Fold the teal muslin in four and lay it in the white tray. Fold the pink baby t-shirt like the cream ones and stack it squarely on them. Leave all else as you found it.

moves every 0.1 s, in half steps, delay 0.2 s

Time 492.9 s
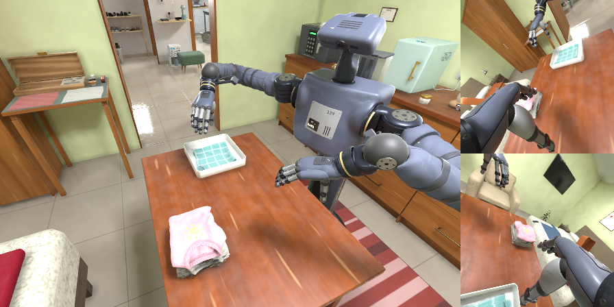C537 R480608436496597475484475405096t515488623i521605624m504606625r487607621l473601604e505591545 L550608352487599507586515452096t515512623i521394624m504394626r488393622l472395602e648595317

hold
hold
hold
hold
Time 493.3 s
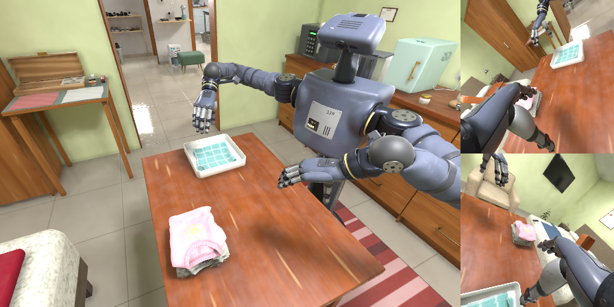C537 R481609436496597476483475405096t515488623i521605624m504606625r487607621l473601604e505591545 L551608351487599508586515452096t515512623i521394624m504394626r488393622l472395602e648595317

hold
hold
hold
hold
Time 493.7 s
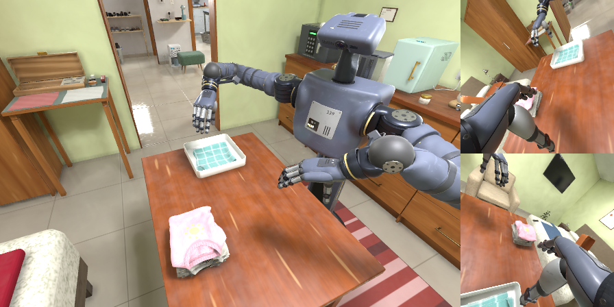C537 R481609436496597476483475405096t515488623i521605624m504606625r487607621l473601604e504591545 L551608351487599508586515452096t515512623i521394624m504394626r488393622l472395602e648595317

hold
hold
hold
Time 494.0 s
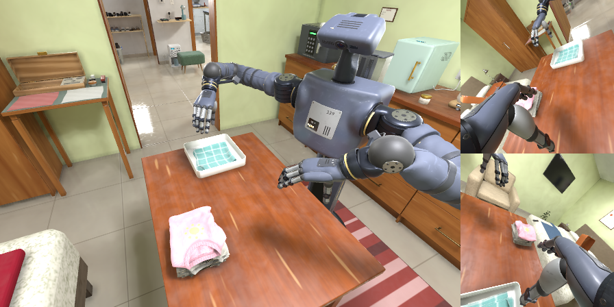C537 R481609436496597476483475405096t515488623i521605624m504606625r487607621l473601604e504591545 L551608351487599508586515452096t515512623i521394624m504394626r488393622l472395602e648595317

hold
hold
hold
hold
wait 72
done
